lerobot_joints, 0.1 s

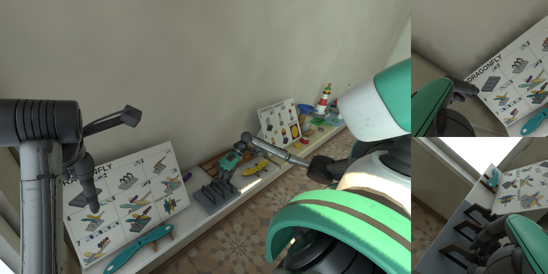R joints 35 24 -29 83 73 -84 -66, 481 -88 869, 0 9 -100, -3 100 9, 16, tips 15 31 124, 24 62 126, 6 62 125, -10 40 62, -21 39 56. L joints 24 71 21 113 74 -101 15, 410 427 1204, 0 0 -100, -100 0 0, 96, tips 15 12 123, 21 -106 124, 4 -106 125, -13 -107 122, -28 -104 102. Torso joints 312. Base. Camera 54 424 1498, 65 -56 -51, -63 -77 4
{"right_j1.pos": 34.9, "right_j2.pos": 23.6, "right_j3.pos": -29.0, "right_j4.pos": 83.1, "right_j5.pos": 73.0, "right_j6.pos": -83.9, "right_j7.pos": -66.2, "right_grip.pos": 17, "right_thumb_x.pos": 14.9, "right_thumb_y.pos": 31.0, "right_thumb_z.pos": 124.2, "right_index_x.pos": 24.2, "right_index_y.pos": 62.1, "right_index_z.pos": 125.5, "right_middle_x.pos": 6.0, "right_middle_y.pos": 61.9, "right_middle_z.pos": 124.9, "right_ring_x.pos": -9.8, "right_ring_y.pos": 39.8, "right_ring_z.pos": 61.8, "right_little_x.pos": -21.2, "right_little_y.pos": 39.2, "right_little_z.pos": 56.4, "left_j1.pos": 24.4, "left_j2.pos": 70.6, "left_j3.pos": 21.4, "left_j4.pos": 113.1, "left_j5.pos": 74.4, "left_j6.pos": -101.2, "left_j7.pos": 15.4, "left_grip.pos": 100, "left_thumb_x.pos": 15.0, "left_thumb_y.pos": 12.0, "left_thumb_z.pos": 123.1, "left_index_x.pos": 21.1, "left_index_y.pos": -105.7, "left_index_z.pos": 124.2, "left_middle_x.pos": 4.0, "left_middle_y.pos": -106.2, "left_middle_z.pos": 125.3, "left_ring_x.pos": -12.6, "left_ring_y.pos": -106.9, "left_ring_z.pos": 121.5, "left_little_x.pos": -28.2, "left_little_y.pos": -104.4, "left_little_z.pos": 102.2, "t1.pos": 312.1, "forward.pos": 0.0, "left.pos": 0.0, "turn_left.pos": 0.0}

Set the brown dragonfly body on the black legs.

{"right_j1.pos": 35.2, "right_j2.pos": 23.7, "right_j3.pos": -28.9, "right_j4.pos": 83.6, "right_j5.pos": 73.1, "right_j6.pos": -84.3, "right_j7.pos": -65.6, "right_grip.pos": 17, "right_thumb_x.pos": 14.9, "right_thumb_y.pos": 31.2, "right_thumb_z.pos": 124.2, "right_index_x.pos": 24.2, "right_index_y.pos": 61.7, "right_index_z.pos": 125.5, "right_middle_x.pos": 6.0, "right_middle_y.pos": 61.3, "right_middle_z.pos": 124.9, "right_ring_x.pos": -9.8, "right_ring_y.pos": 40.2, "right_ring_z.pos": 65.5, "right_little_x.pos": -21.4, "right_little_y.pos": 39.3, "right_little_z.pos": 59.3, "left_j1.pos": 24.4, "left_j2.pos": 70.5, "left_j3.pos": 21.4, "left_j4.pos": 113.1, "left_j5.pos": 74.4, "left_j6.pos": -101.2, "left_j7.pos": 15.4, "left_grip.pos": 100, "left_thumb_x.pos": 15.0, "left_thumb_y.pos": 12.0, "left_thumb_z.pos": 123.1, "left_index_x.pos": 21.1, "left_index_y.pos": -105.7, "left_index_z.pos": 124.2, "left_middle_x.pos": 4.0, "left_middle_y.pos": -106.2, "left_middle_z.pos": 125.3, "left_ring_x.pos": -12.6, "left_ring_y.pos": -106.9, "left_ring_z.pos": 121.5, "left_little_x.pos": -28.2, "left_little_y.pos": -104.4, "left_little_z.pos": 102.2, "t1.pos": 312.1, "forward.pos": 0.0, "left.pos": 0.0, "turn_left.pos": 0.0}
